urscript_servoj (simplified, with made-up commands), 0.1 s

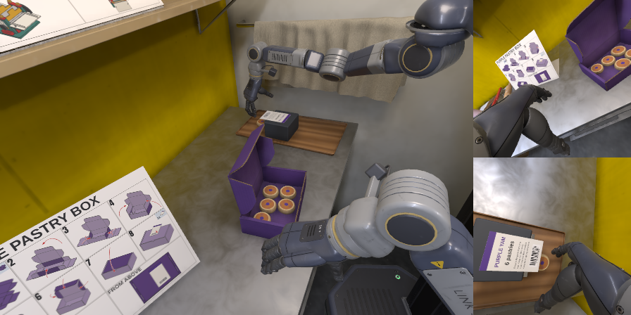R joints 53 74 -51 31 52 -86 -67, 508 -593 107, -36 -38 -85, 71 48 -51, 96, tips 15 -12 123, 24 104 125, 7 106 126, -10 40 66, -21 39 60. L joints 61 40 -55 126 44 -102 8, 416 217 194, 0 0 -100, -95 32 0, 96, tips 15 12 123, 21 -106 124, 4 -106 125, -13 -107 122, -28 -104 102. Torso joints 638. Base. Camera 459 470 640, 15 -78 -61, -99 -9 -12
right: servoj([0.9239, 1.2851, -0.8927, 0.5401, 0.9036, -1.5013, -1.1693])
right: rq_move(0)
right: set_thumb([0.015, -0.012, 0.123])
right: set_index([0.024, 0.104, 0.125])
right: set_middle([0.007, 0.106, 0.126])
right: set_ring([-0.010, 0.040, 0.066])
right: set_little([-0.021, 0.039, 0.060])
left: servoj([1.0661, 0.6953, -0.9676, 2.1977, 0.7758, -1.7749, 0.1460])
left: rq_move(0)
left: set_thumb([0.015, 0.012, 0.123])
left: set_index([0.021, -0.106, 0.124])
left: set_middle([0.004, -0.106, 0.125])
left: set_ring([-0.013, -0.107, 0.122])
left: set_little([-0.028, -0.104, 0.102])
set_torso([0.638])
set_base([0.000, 0.000, 0.0000])

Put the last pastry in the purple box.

right: servoj([0.9212, 1.2668, -0.9042, 0.5371, 0.9002, -1.4809, -1.2857])
right: set_index([0.024, 0.105, 0.125])
right: set_middle([0.007, 0.106, 0.125])
right: set_little([-0.021, 0.039, 0.059])
left: set_index([0.021, -0.105, 0.124])
left: set_middle([0.004, -0.105, 0.125])
left: set_ring([-0.013, -0.107, 0.121])
left: set_little([-0.029, -0.104, 0.102])
